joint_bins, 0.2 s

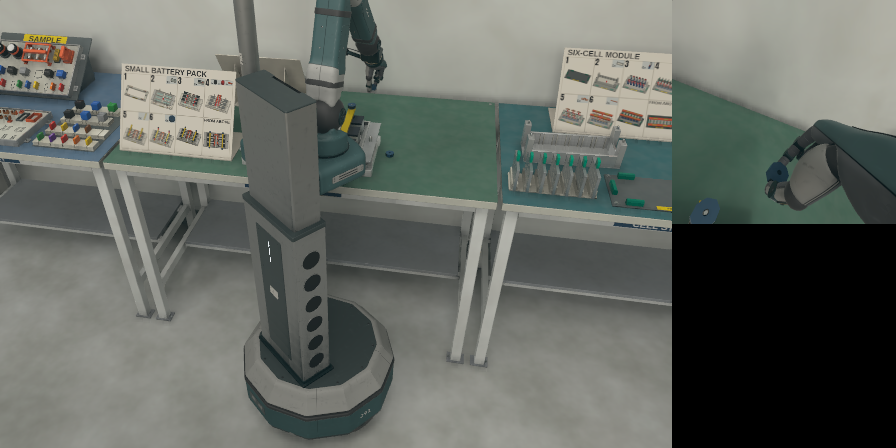R joints -29 11 131 0 15, 458 249 1033, -5 15 -99, 95 30 0, 12, tips 16 29 124, 16 67 125, 7 45 63. Torso joints 683. Base. Camera -810 -1178 1947, 47 62 -63, 79 -62 -1

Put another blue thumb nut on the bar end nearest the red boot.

128 128 128 128 128 0 128 128 128 128 128 128 128 128 128 128 86 128 132
